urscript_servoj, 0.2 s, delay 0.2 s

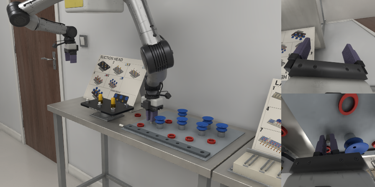R joints 1 39 -64 101 18 -66 45, 203 -200 29, 0 0 -100, 29 -96 0, 14. L joints -66 18 39 130 44 -76 -16, 24 475 231, 0 0 -100, 0 100 0, 94. Torso joints 675. Base. Camera -477 -1253 489, 49 83 -26, 86 -50 1
servoj([0.0157, 0.6809, -1.1220, 1.7640, 0.3145, -1.1572, 0.7819]) # right
rq_move(216) # right
servoj([-1.1499, 0.3177, 0.6809, 2.2626, 0.7657, -1.3323, -0.2717]) # left
rq_move(0) # left
set_torso([0.675])
set_base([0.000, 0.000, 0.0000])

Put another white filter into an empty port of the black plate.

servoj([0.0221, 0.6929, -1.1366, 1.8141, 0.3111, -1.1925, 0.8087]) # right
rq_move(254) # right
servoj([-1.1511, 0.3180, 0.6827, 2.2650, 0.7675, -1.3339, -0.2709]) # left
set_torso([0.674])
set_base([0.000, 0.000, -0.0002])
